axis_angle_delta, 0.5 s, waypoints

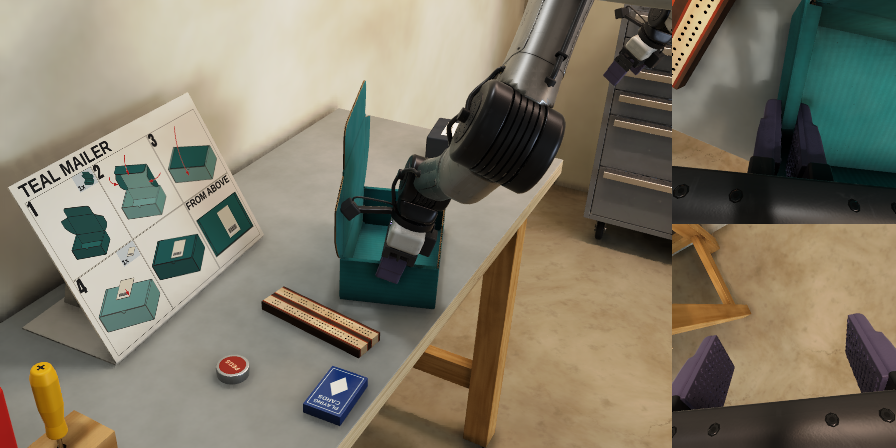R 102 -584 151, 47 -14 -87, -27 -96 1, 94. L 250 356 67, 28 10 -96, 35 -94 0, 9. Base. Camera -205 1327 778, 43 -75 -50, -86 -50 1

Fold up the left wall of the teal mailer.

right position: 0.0 0.0 0.0
left position: -3.0 -1.8 -0.1; rotation: 0.00 0.00 1.00 14.2; gripper: 3.6
base: 0.0 0.0 0.0
